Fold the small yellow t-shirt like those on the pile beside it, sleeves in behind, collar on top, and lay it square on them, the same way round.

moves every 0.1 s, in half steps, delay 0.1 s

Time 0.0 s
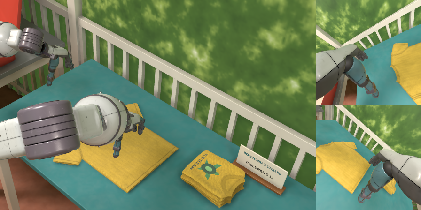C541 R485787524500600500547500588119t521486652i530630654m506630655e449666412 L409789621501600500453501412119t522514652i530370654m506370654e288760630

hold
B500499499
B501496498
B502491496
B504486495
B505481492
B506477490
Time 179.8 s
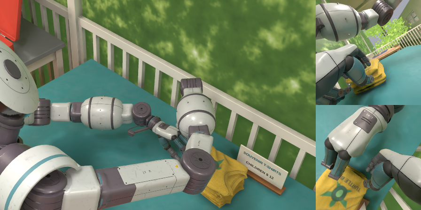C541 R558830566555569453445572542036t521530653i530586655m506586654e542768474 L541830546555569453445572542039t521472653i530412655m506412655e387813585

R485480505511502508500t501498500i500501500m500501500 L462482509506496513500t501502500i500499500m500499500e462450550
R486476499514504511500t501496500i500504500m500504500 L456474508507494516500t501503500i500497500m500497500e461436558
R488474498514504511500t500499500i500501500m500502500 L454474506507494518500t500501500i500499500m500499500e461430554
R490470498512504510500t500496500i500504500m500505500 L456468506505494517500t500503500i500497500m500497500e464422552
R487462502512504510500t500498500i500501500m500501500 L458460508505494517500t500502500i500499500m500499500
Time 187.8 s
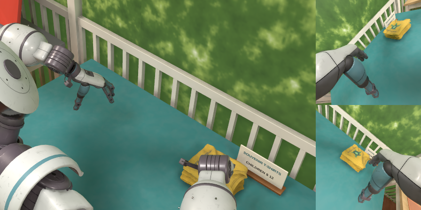C541 R562787473500600500554500584119t521486651i530628654m506630655e518728340 L451787574500600501409500458119t521514652i530370654m506369654e320729609

hold
hold
hold
hold
hold
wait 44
done
